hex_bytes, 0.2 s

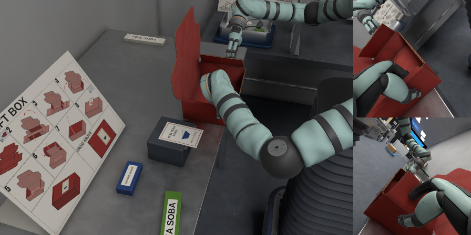R 198 653 1061, -14 93 -35, -35 -38 -86, 44, tips 13 11 105, 17 66 105, 4 68 105. L 130 716 814, -3 100 -4, -22 -4 -97, 3, tips 12 -29 104, 17 -43 105, 3 -45 105. Base. Camera 1556, -1 67 75, 100 1 0

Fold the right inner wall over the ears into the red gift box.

80285B8E984D848748731800800800800800800800800800800800800800800800FFF800800800800800800800800800800800800
